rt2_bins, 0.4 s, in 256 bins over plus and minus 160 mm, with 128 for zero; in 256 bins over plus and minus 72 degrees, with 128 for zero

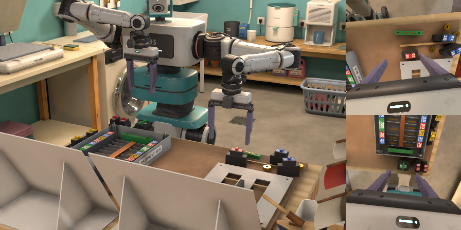R 292 40 212, 0 -1 -100, -5 -100 1, 88. L 372 437 111, 0 -1 -100, -8 100 -1, 118. Base. Camera 1817 979 749, -83 -44 -34, -46 89 -1

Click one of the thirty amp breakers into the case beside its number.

0 128 128 58 128 128 128 139 127 147 119 128 129 128 139 128 128 128
